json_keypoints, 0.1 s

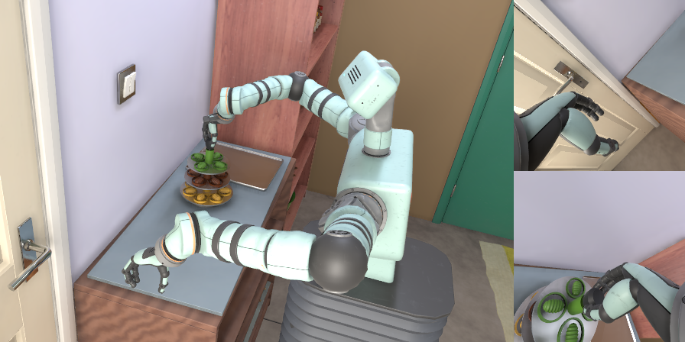R 543 -211 214, 0 1 -100, 69 -72 -1, 27, tips 14 19 105, 17 59 105, 3 59 105. L 441 421 196, 0 0 -100, -100 3 0, 45, tips 13 -10 105, 18 -68 106, 3 -68 106. Base. Camera 95 1142 948, 18 -85 -50, -95 -27 12
{"right": {"points": [542.5, -211.8, 334.0, 526.1, -193.8, 214.1, 559.0, -228.1, 213.9], "thumb": [13.5, 19.0, 104.5], "index": [17.5, 59.0, 105.0], "middle": [3.2, 59.1, 105.2]}, "left": {"points": [441.0, 421.1, 316.1, 408.3, 421.8, 196.1, 473.6, 419.9, 196.1], "thumb": [12.7, -10.4, 104.8], "index": [18.2, -68.4, 105.7], "middle": [3.4, -68.2, 105.6]}, "base": [0.0, 0.0, 0.000]}

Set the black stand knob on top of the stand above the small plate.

{"right": {"points": [542.5, -211.7, 333.6, 530.7, -199.7, 213.7, 553.1, -223.0, 213.5], "thumb": [12.5, 28.9, 102.5], "index": [17.5, 52.9, 104.0], "middle": [4.2, 55.0, 104.2]}, "left": {"points": [440.7, 421.2, 316.2, 407.7, 421.9, 196.2, 473.7, 420.0, 196.2], "thumb": [12.8, -10.5, 104.8], "index": [18.2, -68.6, 105.8], "middle": [3.5, -68.3, 105.5]}, "base": [0.1, -0.1, 0.000]}
